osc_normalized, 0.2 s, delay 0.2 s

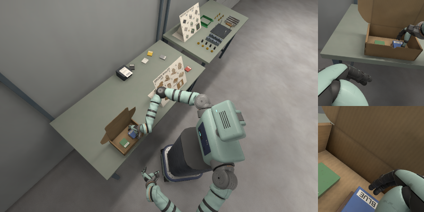R 546 -182 827, 16 16 -97, 71 -71 0, 68, tips 12 -2 104, 18 79 106, 4 79 106. L 427 129 946, -53 -52 -67, -85 34 40, 81, tips 13 10 103, 17 -85 106, 3 -89 106. Base. Camera 514 237 2045, -15 -47 -87, -99 11 11

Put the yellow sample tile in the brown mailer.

[-0.033, 0.025, 0.269, -0.012, 0.010, 0.013, -1.00, 0.006, -0.068, -0.025, 0.000, 0.071, -0.027, 0.000, 0.069, -0.021, 0.000, 0.000, 0.000, 0.000, 0.000, 0.000, -1.00, 0.000, 0.000, 0.000, 0.000, 0.000, 0.000, 0.000, 0.000, 0.000, 0.000, 0.000, 0.000]
